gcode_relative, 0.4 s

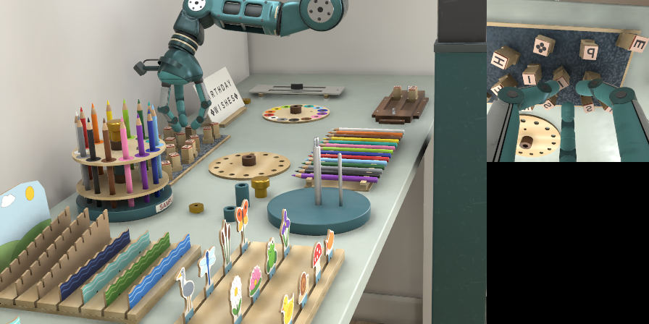R 459 73 60, -1 -1 -100, -50 -87 1, 26, tips 0 -21 153, 18 10 152, -18 10 152. Base. Camera -179 1640 515, 30 -90 -31, -95 -29 -6

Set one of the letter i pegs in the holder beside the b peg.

G91 G1 X7.1 Y6.4 Z-1.6 A0.0 B-0.2 C1.8 S25.8
